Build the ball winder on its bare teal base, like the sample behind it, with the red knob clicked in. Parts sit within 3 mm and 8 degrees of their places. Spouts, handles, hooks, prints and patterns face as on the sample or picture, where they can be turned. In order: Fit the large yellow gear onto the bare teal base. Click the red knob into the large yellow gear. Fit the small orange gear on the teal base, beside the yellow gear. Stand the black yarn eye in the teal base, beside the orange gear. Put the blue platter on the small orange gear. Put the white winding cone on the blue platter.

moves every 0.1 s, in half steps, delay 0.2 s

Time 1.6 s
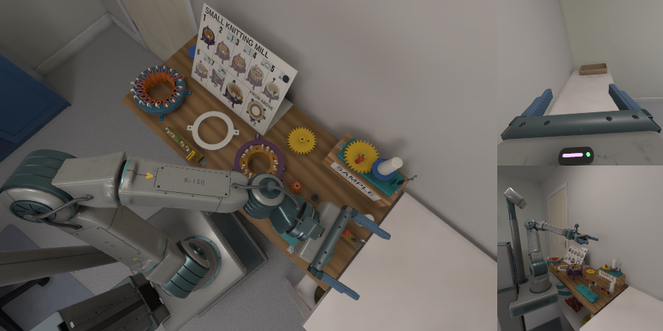C574 R553623236584512447446507416110e418598269

hold
B500500502
B499500508
B497500517
B496500527
B495500536
R500500502 B494500544
B492500550
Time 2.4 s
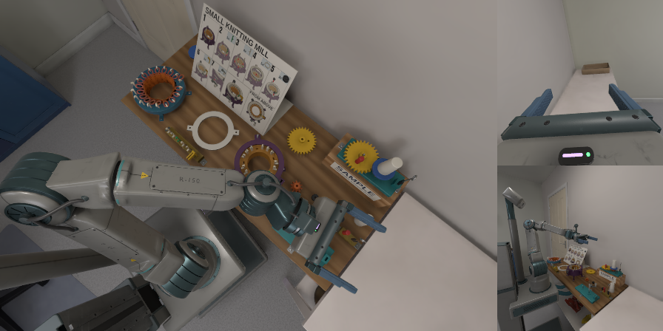C574 R552623240586512451450507414110e415598267

B491500557
B490499563
R500500500 B490499569
B489499574
B488499578
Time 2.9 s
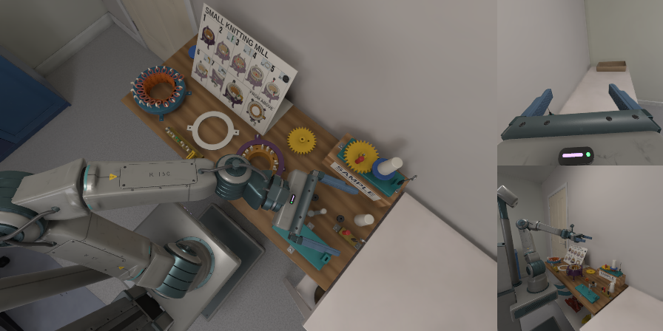C574 R544623256593512465464507407110e404598259

R500500500 B487499582
B487499584
B487499586
R500500500 B487499587
B487499587
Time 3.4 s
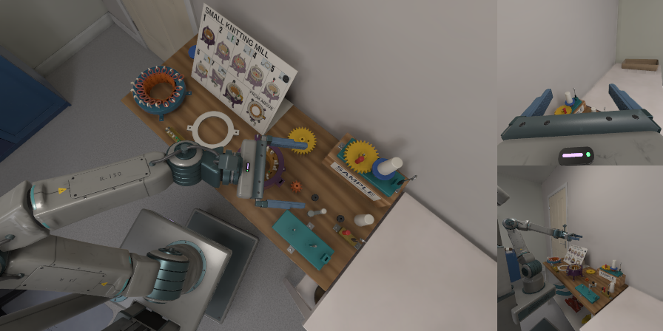C574 R526623279599512492491507401110e389598242

B487499586
B487499584
B488499581
B488499577
B489499572
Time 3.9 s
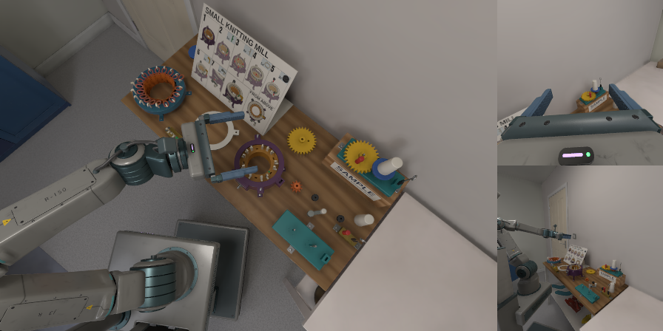C574 R495623298596512526525507404110e380598220

B490499567
B491499561
B492499555
R502500500 B492499547
B494499540
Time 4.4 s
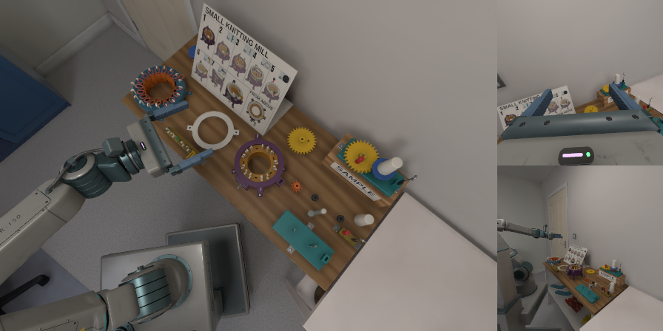C574 R469623306586512550549507413110e378598201

R502500500 B495499531
B497499523
B498499515
R502500500 B500499508
B507500508
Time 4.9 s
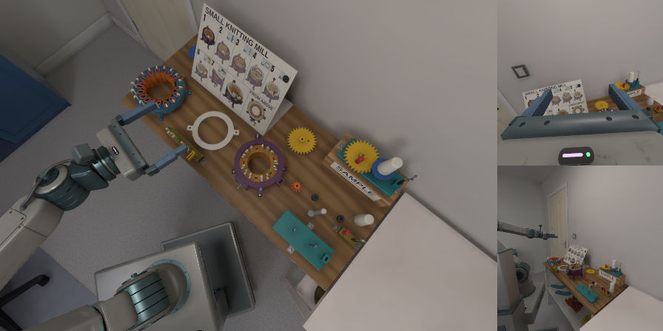C574 R455623307578512561561507421110e378598190

B520500516
B536500530
B550501542
R497500505 B558502550
B559503552
